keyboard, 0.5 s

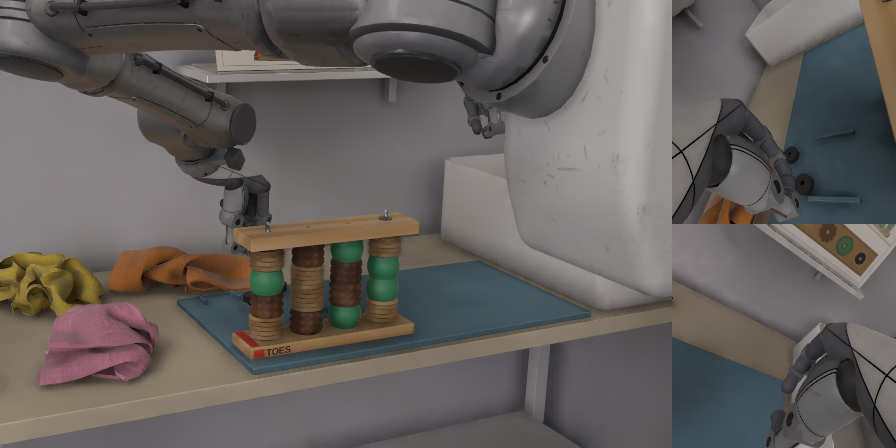R 210 226 1386, 0 100 0, -22 0 97, 10, tips 17 32 123, 18 69 123, 7 47 80, -11 43 71. L -113 386 1335, 3 100 7, -54 8 -84, 0, tips 19 -44 122, 20 -57 124, 7 -47 75, -11 -45 66. Base. Camera 1288, 1 25 97, 100 -3 0

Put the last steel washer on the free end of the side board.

R> x1 L> d26 r78 s89
